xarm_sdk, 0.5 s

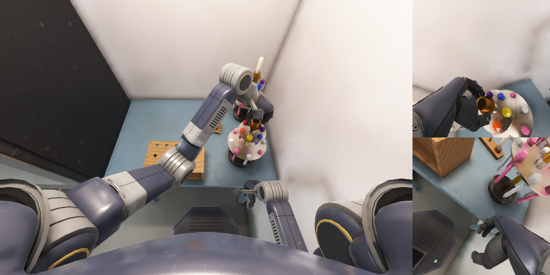R 212 -191 63, -42 1 -91, 91 0 -42, 41, tips 15 19 124, 24 75 126, 7 74 125, -10 40 66, -22 39 60. L 452 -192 319, 0 0 -100, -27 96 0, 38, tips 15 -21 124, 24 -74 125, 6 -74 125, -10 -40 60, -22 -40 53. Base. Head 0 59. Camera 100 -1 785, 52 0 -86, 0 -100 0
right.set_servo_cartesian([212.5, -190.9, 63.2, -155.1, -0.3, 89.7])
right.set_gripper_position(359)
right.move_thumb(15.1, 18.9, 124.4)
right.move_index(24.3, 74.6, 125.7)
right.move_middle(6.6, 74.2, 125.4)
right.move_ring(-9.9, 40.1, 65.9)
right.move_little(-21.5, 38.8, 59.7)
left.set_servo_cartesian([452.3, -192.1, 319.0, -179.8, 0.1, -164.2])
left.set_gripper_position(340)
left.move_thumb(15.3, -20.8, 124.1)
left.move_index(23.6, -74.2, 124.9)
left.move_middle(6.3, -74.1, 125.1)
left.move_ring(-9.6, -40.3, 60.3)
left.move_little(-21.6, -39.8, 53.4)
base.move(0.0, 0.0, 0.0)
head.move(0.0, 58.9)

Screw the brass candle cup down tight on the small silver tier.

right.set_servo_cartesian([212.6, -190.8, 63.2, -155.1, -0.3, 89.7])
right.set_gripper_position(360)
right.move_thumb(15.2, 18.4, 124.4)
right.move_middle(6.6, 74.0, 125.3)
right.move_ring(-9.9, 40.1, 65.4)
right.move_little(-20.9, 38.9, 59.1)
left.set_servo_cartesian([450.5, -194.9, 318.9, -180.3, -0.4, -103.1])
left.set_gripper_position(346)
left.move_thumb(15.5, -20.7, 124.1)
left.move_index(23.8, -73.9, 125.5)
left.move_middle(6.3, -74.6, 125.0)
left.move_ring(-9.6, -40.1, 64.7)
left.move_little(-21.3, -39.3, 59.1)
base.move(0.0, -0.1, 0.0)
